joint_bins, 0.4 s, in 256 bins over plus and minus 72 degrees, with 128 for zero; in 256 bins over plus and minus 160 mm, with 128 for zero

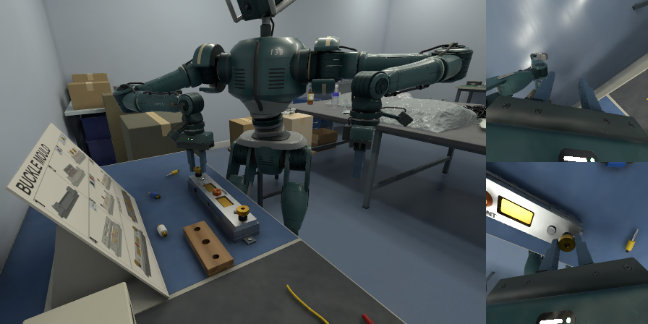R joints 66 47 -84 129 70 -91 -99, 322 -148 873, 0 1 -100, 0 -100 -1, 29. L joints 94 82 -103 130 -95 84 -51, 327 327 926, 0 1 -100, 99 -16 -1, 44. Torso joints 397. Base. Camera 992 256 1188, -88 -32 -36, -34 94 -3

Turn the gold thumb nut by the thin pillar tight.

129 128 128 128 129 128 128 1 133 94 123 113 133 123 173 103 126 128 128 128
